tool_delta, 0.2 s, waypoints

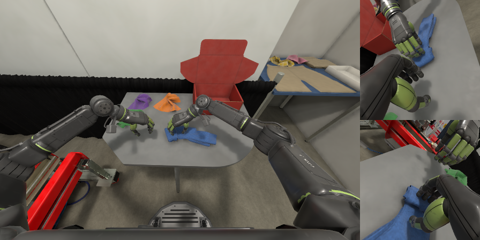R -11 540 392, -13 99 -3, -97 -14 -19, 44, tips 14 18 124, 21 76 125, 4 77 125, -13 77 121, -28 78 109. L -176 482 350, 0 100 0, -93 0 -37, 40, tips 15 -19 124, 21 -75 125, 4 -74 125, -13 -75 122, -28 -77 109. Base. Head 0 48. Camera 1360, 0 74 67, 100 0 0

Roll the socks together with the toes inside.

R500495499500499502500t500500500i500499500m500500500r500499500l500500500 L500500500500500500501t500500500i500500500m500500500l500499500 B500500500
